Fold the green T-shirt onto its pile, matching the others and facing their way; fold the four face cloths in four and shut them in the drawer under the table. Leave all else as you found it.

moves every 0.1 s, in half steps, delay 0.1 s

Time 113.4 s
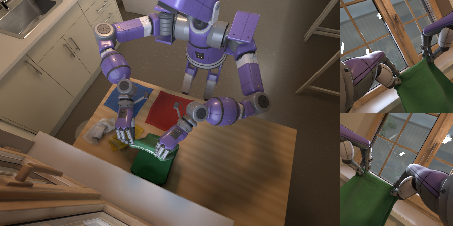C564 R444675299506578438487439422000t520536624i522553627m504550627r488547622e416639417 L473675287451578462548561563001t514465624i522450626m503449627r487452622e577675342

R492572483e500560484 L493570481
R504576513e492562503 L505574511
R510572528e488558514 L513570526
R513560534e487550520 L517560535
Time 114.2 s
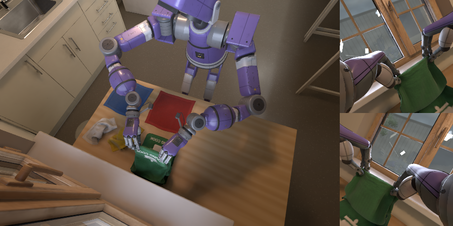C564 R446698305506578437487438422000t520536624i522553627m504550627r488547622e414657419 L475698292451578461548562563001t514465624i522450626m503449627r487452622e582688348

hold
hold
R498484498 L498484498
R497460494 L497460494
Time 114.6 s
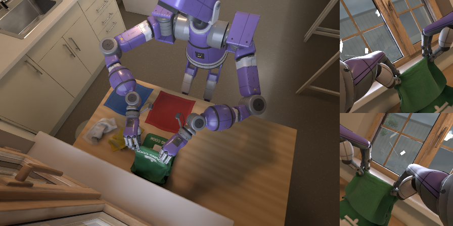C564 R446697305506578437487438422000t520536624i522553627m504550627r488547622e414656419 L475697292451578461548561563001t514465624i522450626m503449627r487452622e581688348

R495444491 L497444490
R495444489 L497442490
R495440489e505454495 L495440489
R495442491e507450495 L495444489
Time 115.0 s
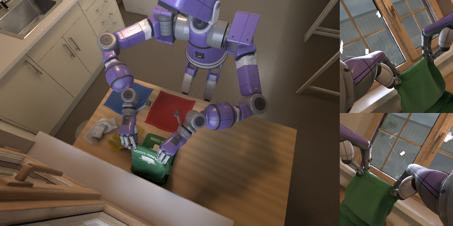C564 R445686303506578437487438422000t520536624i522553627m504550627r488547622e414650418 L474686290451578461548561563001t514465624i522450626m503449627r487452622e580683345

R495446493 L497446494
R499450496 L501448496
R500458500 L502458498
R500462500 L500462500
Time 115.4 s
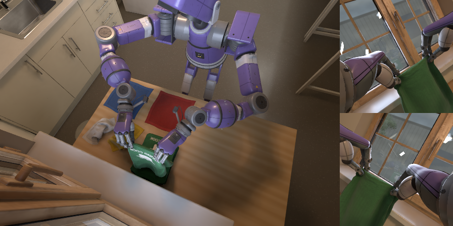C564 R445673301506578438487439422000t520536624i522553627m504550627r488547622e415639418 L474673289451578461548561563001t514465624i522450626m503449627r487452622e578675342

R500474500 L500474500
R498488502
R509498523 L511498522e518500500
R525500556 L527500556e538506505
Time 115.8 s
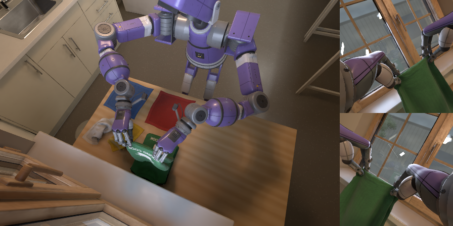C564 R445670303506578438487439422000t520536624i522553627m504550627r488547622e415637420 L474670290451578461548561563001t514465624i522450626m503449627r487452622e579673342

R535498580 L535498580
R537498586e481498552 L537498586
R526502562 L528502562
R511502526 L513502526
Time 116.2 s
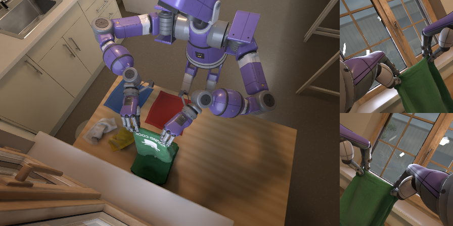C564 R452670319505578437487438423000t520536624i522553627m504550627r488547622e411637430 L481670307451578461548562563001t514465624i522450626m503449627r487452622e587676344

hold
hold
R500498500
hold
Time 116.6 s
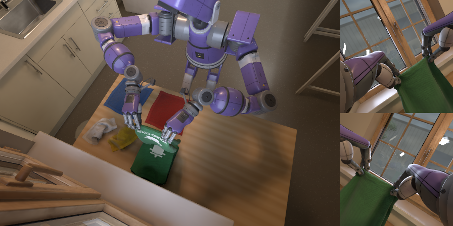C564 R452670320506578437487438422000t520536624i522553627m504550627r488547622e410637430 L482670307451578461548561563001t514465624i522450626m503449627r487452622e588676344

hold
hold
hold
hold
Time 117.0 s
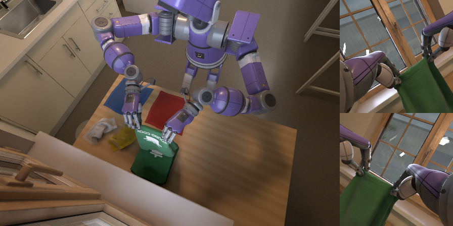C564 R452670320506578438487438422000t520536624i522553627m504550627r488547622e410637430 L482670307451578461548561563001t514465624i522450626m503449627r487452622e587676344

hold
hold
hold
hold
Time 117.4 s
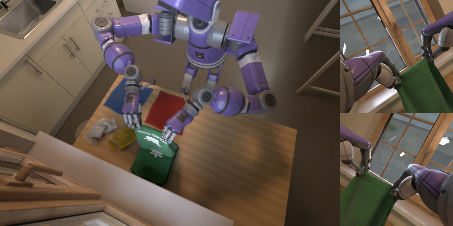C564 R452670320506578438487438422000t520536624i522553627m504550627r488547622e410637430 L482670307451578461548561563001t514465624i522450626m503449627r487452622e587676344

hold
hold
hold
hold
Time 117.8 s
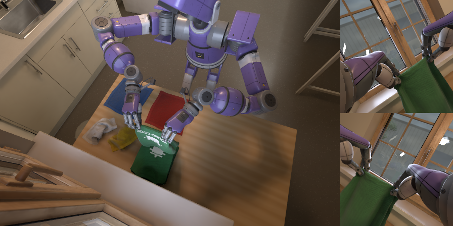C564 R452670320506578438487438422000t520536624i522553627m504550627r488547622e410637430 L482670307451578461548561563001t514465624i522450626m503449627r487452622e587676344

hold
hold
hold
hold
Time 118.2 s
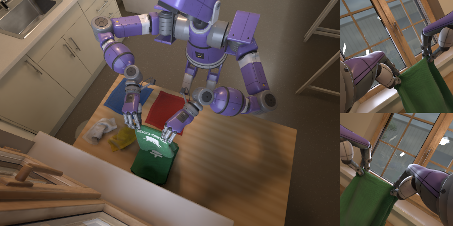C564 R452670320506578438487438422000t520536624i522553627m504550627r488547622e410637430 L482670307451578461548561563001t514465624i522450626m503449627r487452622e587676344

hold
hold
hold
hold
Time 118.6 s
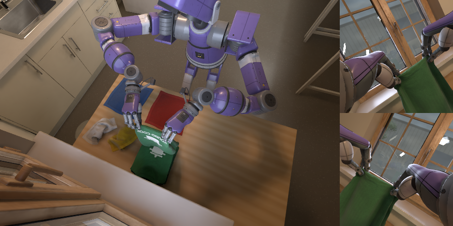C564 R452670320506578438487438422000t520536624i522553627m504550627r488547622e410637430 L482670307451578461548561563001t514465624i522450626m503449627r487452622e587676344

hold
hold
hold
hold
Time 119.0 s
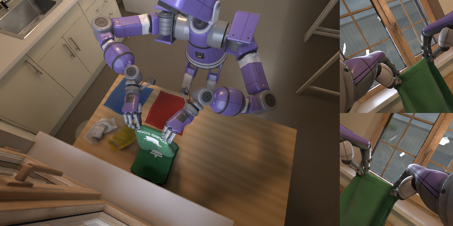C564 R452670320506578438487438422000t520536624i522553627m504550627r488547622e410637430 L482670307451578461548561563001t514465624i522450626m503449627r487452622e587676344

hold
hold
hold
hold
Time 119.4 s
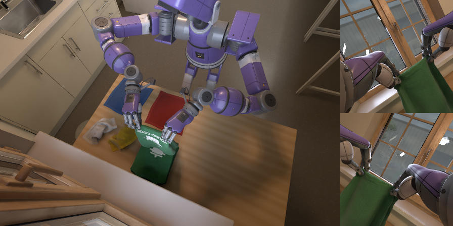C564 R452670320506578438487438422000t520536624i522553627m504550627r488547622e410637430 L482670307451578461548561563001t514465624i522450626m503449627r487452622e587676344

hold
hold
hold
hold
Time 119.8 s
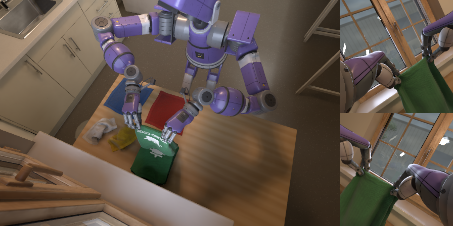C564 R452670320506578438487438422000t520536624i522553627m504550627r488547622e410637430 L482670307451578461548561563001t514465624i522450626m503449627r487452622e587676344

hold
hold
hold
hold
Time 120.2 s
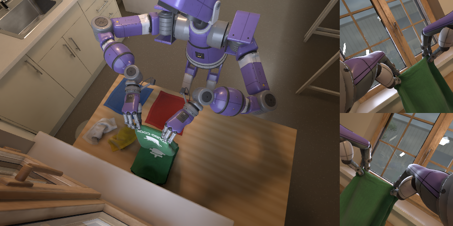C564 R452670320506578438487438422000t520536624i522553627m504550627r488547622e410637430 L482670307451578461548561563001t514465624i522450626m503449627r487452622e587676344

hold
hold
hold
hold
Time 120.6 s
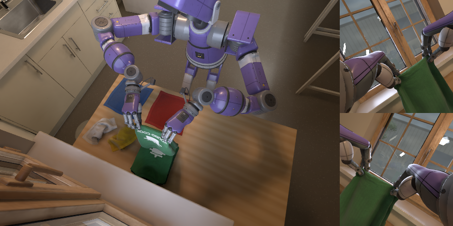C564 R452670320506578438487438422000t520536624i522553627m504550627r488547622e410637430 L482670307451578461548561563001t514465624i522450626m503449627r487452622e587676344

hold
R512492528 L513492526
R523484554 L525484554
R527480566 L529480565
R521484551e494492531 L521484549
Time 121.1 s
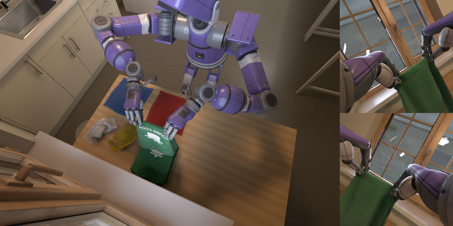C564 R456668327506578437487438422000t520536624i522553627m504550627r488547622e409637436 L485668315451578461548562563001t514465624i522450626m503449627r487452622e590676345

R488490472e506486487 L488490472e491486493
R452496392e520486440 L454494393e462480485
R435502354e532492414 L437500354e440480484
R437514358e537504410 L437514358e433488487
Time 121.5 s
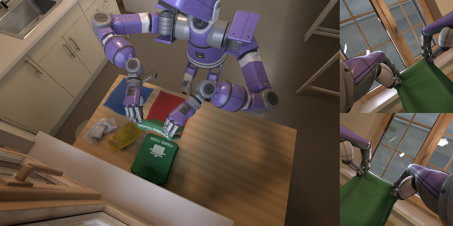C564 R451666317506578438487439422000t520536624i522553627m504550627r488547622e413634427 L480666304451578461548561563001t514465624i522450626m503449627r487452622e583673342

R461560414e519546436 L464560412e462520501
R487618474e498592469 L490618472498500502500e497564520
R509654523e486618502 L511652522e525594538
R520660547e485620520 L522660545e536600549
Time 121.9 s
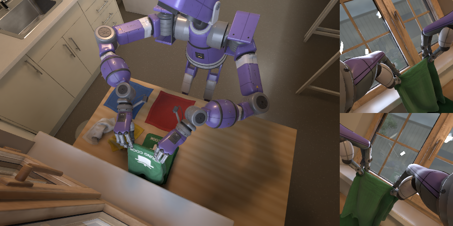C564 R445683302506578438487439422000t520536624i522553627m504550627r488547622e414650419 L474683290451578461548561563001t514465624i522450626m503449627r487452622e581683346

R515598536e494576517 L515598536
R506534513e497526510 L506534513
hold
hold
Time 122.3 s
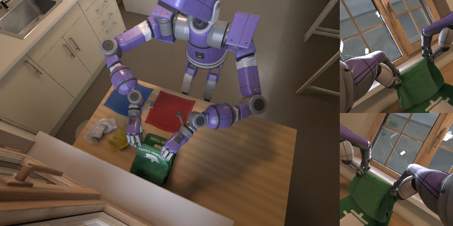C564 R447701308506578437487438422000t520536624i522553627m504550627r488547622e413660421 L477701296451578461548562562001t514465624i522450626m503449627r487452622e584692350

hold
hold
hold
R503510510 L503510508
R505522519502500500500 L505522519502500498500
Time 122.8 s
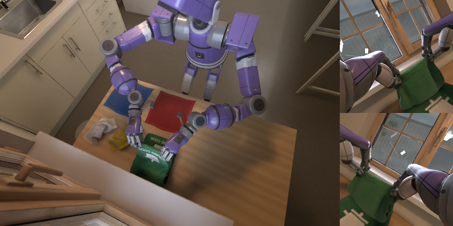C564 R448701308506578437487438422000t520537624i522553627m504550627r488547622e413660421 L477701296451578461548562563001t514465624i522450626m503449627r487452622e584692350

R507528523504500499500 L509526523
R507524521 L509526521502500498500
R507526521502500500500 L507526521502500498500
R505526521504500501500 L507526521505500497500
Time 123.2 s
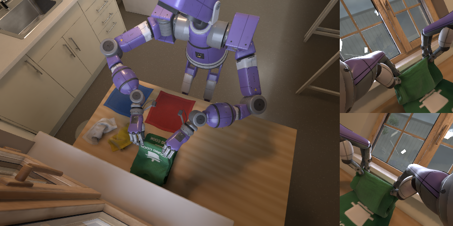C564 R449707313506579439487440421000t520536624i522553627m504550627r488547622e412663424 L479707300452579462549560564001t514465624i522450626m503449627r487452622e586696353

R507524521504500499500 L507524519505500497500
R507524519506500499500e499502504 L507526519505500497500
R507526519506500499500e500500502 L507526519505500497500
R507526519506500499500 L509526519505500497500
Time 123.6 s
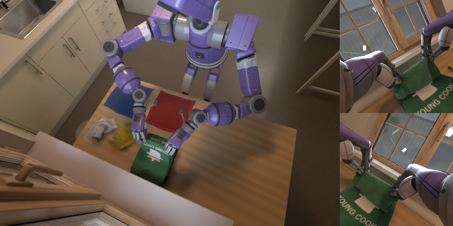C564 R451712318506581442487443419000t520536624i522553627m504550627r488547622e411664425 L480712305454581465550557565001t514465624i522450626m503449627r487452622e588698355

R507526519506500499500 L509526519505500497500
R508524517506500499500 L508524517505500497500
R508524517508500499500 L508524515507500495500
R506522515508500499500 L506520513507500495500
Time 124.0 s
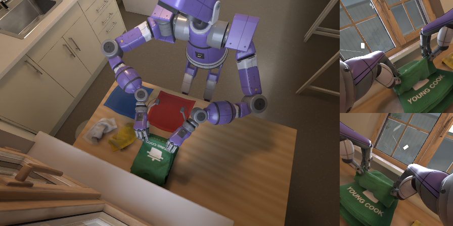C564 R453718322507584446486447416000t520536624i522553627m504550627r488547622e411666426 L482718309456584468552553567001t514465624i522450626m503449627r487452622e589699357

R504518513508500499500 L506518513507500495500
R504518513510500497500 L506520513509500493500
R506518513510500497500 L506520513509500493500e503492494
R506520513510500499500 L504518513507500493500
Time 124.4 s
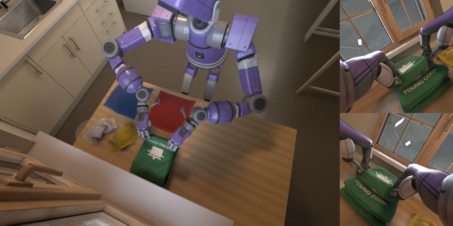C564 R454722325508587452485453413000t520536624i522553627m504550627r488547622e411665426 L483722312460587473554546570001t514465624i522450626m503449627r487452622e590699356

R506520513512500498500 L504518513509500491500
R506518513517500496500 L506520513514500490500
R507520511519500497500e502472484 L506520513516500490500
R505518511518500499500e504474482 L505518511516500490500
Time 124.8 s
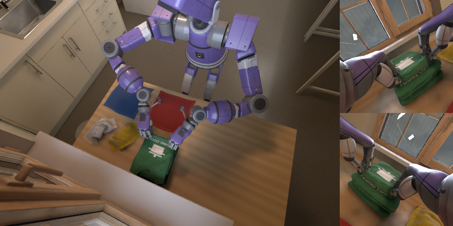C564 R455726328510592461484463409000t520536624i522553627m504549627r488547622e412662424 L484727315465592480556537574001t514466624i522450626m503450627r487452622e590698355

R501512508512500500500 L503514506509500493500
hold
hold
L502508502502500498500
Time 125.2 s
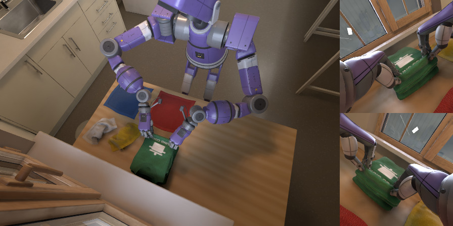C564 R456728329510594467484469406000t520536624i522553627m504549627r488547622e412660423 L485728316469594484558532575001t514466624i522450625m503449627r487452622e589697355

hold
hold
R500498500502500498500t501540478i496472486m501487492r499502500 L502502502504500499500t506459479i496524487m502514491r500498500
R500494500506500499500t498520491i498490495m500501497r499512501 L502498502506500497500t503479491i498506496m501499497r499489501
R500492498510500497500t495495499i499511499m499517500r499524502 L500496500509500493500t501504499i499484501m501484498r499479500
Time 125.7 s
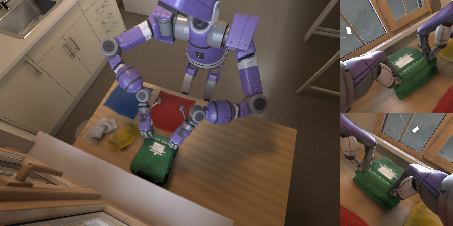C564 R456728329510594469484471406001t520537624i522554627m505551626r487551622e412659422 L485727317470594486558530576001t514465624i521449626m503447627r487449622e589696354

R501492496515500496500t495485500i499518500m499520500r500521500 L500494498514500490500t501514501i499480501m501480499r500479499
R499492496521500497500t495481501i500519499m500518499r501513499 L498492498516500486500t500518502i500480499m501482499r501486499
R501492496523500497500t498487501i500511499r501505498 L496492497518500486500i500489499m500491500
R499492496523500497500t500496500i500503499m500503499 L497494495518500486500t500504500i500497499m500498500
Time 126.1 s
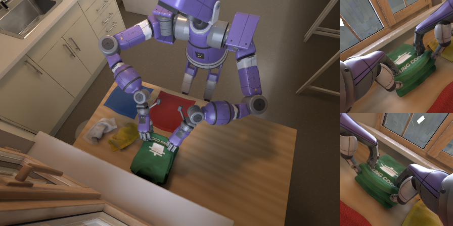C564 R456726329513598482483484403037t515521624i521573626m504572625r487572622e414651418 L485726317478598497560515578037t515479625i521427625m504426625r487428622e585692351

R498494498523500495500i500499500 L497494495518500486500t500499500
R499496496523500495500t500501500 L498494498518500486500m500501500
R501496496523500497500e520476472 L498496498518500486500
R501498496521500497500 L499498496516500486500
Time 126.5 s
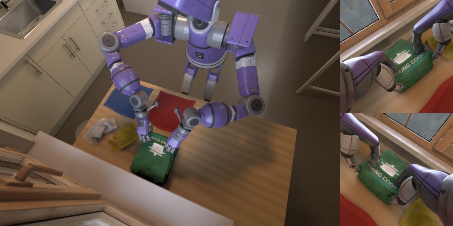C564 R456725329515599499483501401037t515521624i521573626m504573625r488573621e418644412 L485725317488599511561498579036t515479625i521427625m504427625r487427622e579688347

R500498498519500497500m500500501e510498485 L498498500514500488500
R503498506512500498500 L501498508509500491500
R508500515508500499500 L506498515505500497500
R509500519504500499500 L508500517504500499500
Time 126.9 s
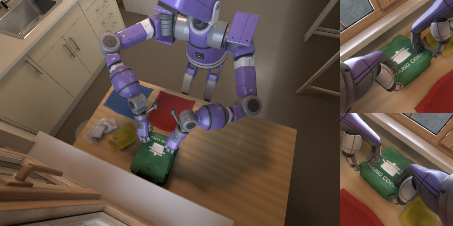C564 R456725331517598509484512402037t515521624i521573626m504573626r488573621e419643411 L486725318495598518560488579036t515479625i521427625m504427625r487427622e576686346

R509500519504500499500 L510502517505500497500
R507500519 L507502519
R507502519 L507502519e512496500
R509502519 L509502519
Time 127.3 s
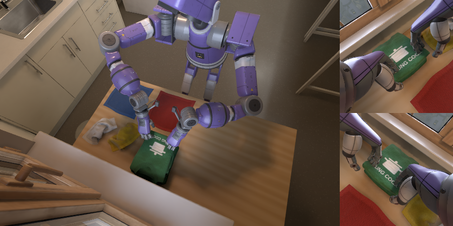C564 R458725335518598511484514402037t515521624i521573626m504573626r488573621e418643412 L487725322496598520560486579036t515479625i521427625m504427625r487427622e578686346

R509502519 L509500519
R509502519 L509502521
R509500519 L509498519
R509482521494500501500 L509484521495500503500
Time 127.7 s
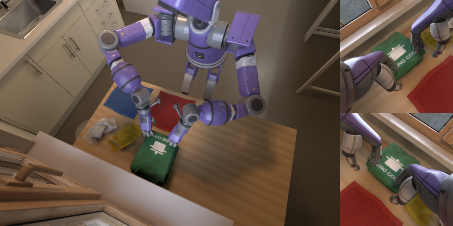C564 R460725339518598511484514402037t515521624i521573626m504573626r488573621e417643415 L489725327496598520560486579036t515479625i521427625m504427625r487427622e580687347

R509466525490500503500 L511468524491500507500
R511460526488500502500 L511458526489500509500
R511462524488500502500 L511460524491500509500
R506474513492500501500 L506476513
